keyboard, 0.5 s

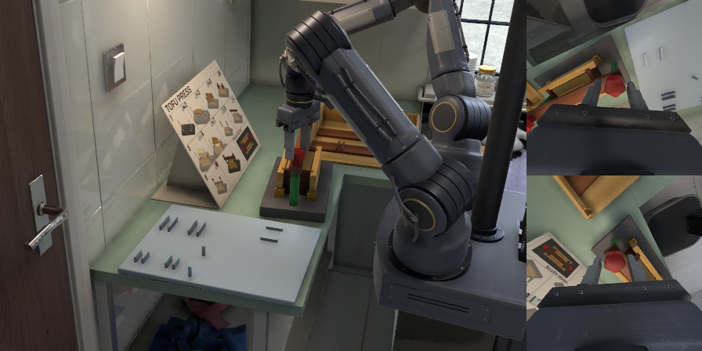R 137 621 1618, 1 100 1, 71 0 -70, 47. L 98 620 1377, 0 100 -1, -65 0 -76, 47. Base. Camera 1598, 1 45 89, 100 -3 0

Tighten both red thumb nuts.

R> q55 L> q54
